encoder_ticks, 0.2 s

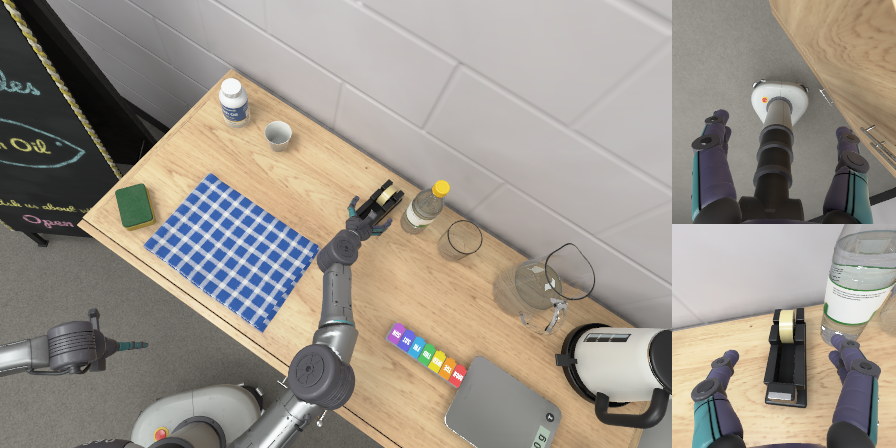R joints 121 56 28 58 58 31 -6, 463 -557 961, 62 -63 -47, -74 -67 -8, 75, tips 0 -44 96, 8 43 97, -8 43 97. L joints 120 10 70 104 117 70 -5, 275 -9 921, 0 0 -100, 0 -100 0, 83, tips 0 50 96, 8 -49 97, -8 -49 97. Torso joints 263. Camera 176 -327 1789, 31 -17 -94, -20 -97 11
3422,2691,2370,2704,2710,2398,1981,75,0,-44,96,8,43,97,-8,43,97,3414,2157,2841,3235,3376,2847,1988,83,0,50,96,8,-49,97,-8,-49,97,263

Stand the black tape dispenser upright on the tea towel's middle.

3427,2693,2369,2708,2708,2400,1980,75,0,-44,96,8,43,97,-8,43,97,3414,2156,2841,3235,3376,2847,1988,83,0,50,96,8,-49,97,-8,-49,97,263
